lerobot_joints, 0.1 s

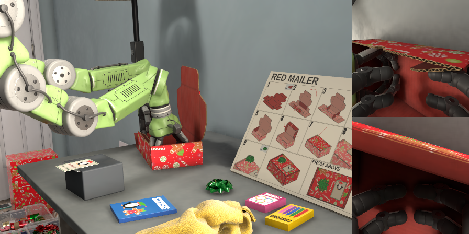R joints -20 14 32 59 37 -116 -122, 589 -16 762, 19 4 -98, -98 0 -19, 7, tips 18 -12 131, 18 12 129, -18 11 131, -18 -12 130. L joints 5 29 37 26 90 -135 -55, 585 89 820, -20 -62 -76, 22 72 -65, 40, tips 19 28 131, 18 -28 131, -18 -28 131, -18 28 131. Torso joints 628. Base. Camera -95 -1250 1169, 49 85 -19, 86 -50 -5
{"right_j1.pos": -20.4, "right_j2.pos": 14.5, "right_j3.pos": 32.2, "right_j4.pos": 58.8, "right_j5.pos": 37.0, "right_j6.pos": -116.0, "right_j7.pos": -121.6, "right_grip.pos": 6, "right_thumb_x.pos": 18.3, "right_thumb_y.pos": -11.9, "right_thumb_z.pos": 130.5, "right_index_x.pos": 18.4, "right_index_y.pos": 11.6, "right_index_z.pos": 129.3, "right_middle_x.pos": -18.4, "right_middle_y.pos": 11.4, "right_middle_z.pos": 130.7, "right_ring_x.pos": -18.4, "right_ring_y.pos": -12.0, "right_ring_z.pos": 130.3, "left_j1.pos": 4.9, "left_j2.pos": 29.2, "left_j3.pos": 37.1, "left_j4.pos": 26.2, "left_j5.pos": 89.7, "left_j6.pos": -135.4, "left_j7.pos": -54.6, "left_grip.pos": 31, "left_thumb_x.pos": 18.7, "left_thumb_y.pos": 27.7, "left_thumb_z.pos": 130.8, "left_index_x.pos": 18.4, "left_index_y.pos": -27.8, "left_index_z.pos": 131.0, "left_middle_x.pos": -18.4, "left_middle_y.pos": -28.1, "left_middle_z.pos": 130.8, "left_ring_x.pos": -18.4, "left_ring_y.pos": 27.7, "left_ring_z.pos": 130.7, "t1.pos": 628.4, "forward.pos": 0.0, "left.pos": 0.0, "turn_left.pos": 0.0}

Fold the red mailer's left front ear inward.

{"right_j1.pos": -20.6, "right_j2.pos": 13.4, "right_j3.pos": 30.4, "right_j4.pos": 58.9, "right_j5.pos": 35.6, "right_j6.pos": -113.0, "right_j7.pos": -122.6, "right_grip.pos": 30, "right_thumb_x.pos": 18.3, "right_thumb_y.pos": -11.8, "right_thumb_z.pos": 130.5, "right_index_x.pos": 18.4, "right_index_y.pos": 41.4, "right_index_z.pos": 140.2, "right_middle_x.pos": -18.4, "right_middle_y.pos": 28.1, "right_middle_z.pos": 140.4, "right_ring_x.pos": -18.4, "right_ring_y.pos": -11.4, "right_ring_z.pos": 130.4, "left_j1.pos": 4.7, "left_j2.pos": 26.7, "left_j3.pos": 39.5, "left_j4.pos": 26.7, "left_j5.pos": 90.6, "left_j6.pos": -136.2, "left_j7.pos": -53.4, "left_grip.pos": 31, "left_thumb_x.pos": 17.7, "left_thumb_y.pos": 26.7, "left_thumb_z.pos": 130.8, "left_index_x.pos": 18.4, "left_index_y.pos": -28.1, "left_index_z.pos": 131.1, "left_middle_x.pos": -18.4, "left_middle_y.pos": -28.0, "left_middle_z.pos": 130.8, "left_ring_x.pos": -18.4, "left_ring_y.pos": 27.8, "left_ring_z.pos": 130.6, "t1.pos": 627.2, "forward.pos": 0.1, "left.pos": 0.0, "turn_left.pos": 0.0}
